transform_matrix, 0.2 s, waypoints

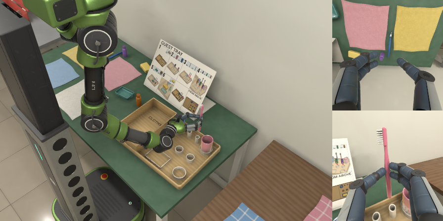R 473 -346 183, 94 -34 -1, -34 -94 2, 6, tips 0 -12 145, 12 11 146, -12 11 146. L 571 525 282, 0 0 -100, 5 100 0, 40, tips 0 29 146, 12 -28 146, -12 -28 146. Base. Camera -362 -972 1312, 49 49 -72, 72 -70 0
right matrix: 0.017 -0.345 0.939 0.473 0.016 -0.939 -0.345 -0.346 1.000 0.021 -0.010 0.183; gripper: 0.006; thumb: 0.000 -0.012 0.145; index: 0.012 0.011 0.146; middle: -0.012 0.011 0.146
left matrix: -0.999 0.050 0.001 0.571 0.050 0.999 -0.004 0.525 -0.002 -0.004 -1.000 0.282; gripper: 0.040; thumb: 0.000 0.029 0.146; index: 0.012 -0.028 0.146; middle: -0.012 -0.028 0.146
base: 0.000 0.000 0.000

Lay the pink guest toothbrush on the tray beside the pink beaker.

right matrix: -0.001 -0.366 0.931 0.463 0.005 -0.931 -0.366 -0.352 1.000 0.005 0.003 0.165; gripper: 0.000; thumb: 0.000 -0.003 0.141; index: 0.012 0.005 0.143; middle: -0.012 0.004 0.143
left matrix: -0.999 0.050 0.002 0.571 0.050 0.999 -0.004 0.525 -0.003 -0.004 -1.000 0.282; index: 0.012 -0.027 0.146; middle: -0.012 -0.027 0.146
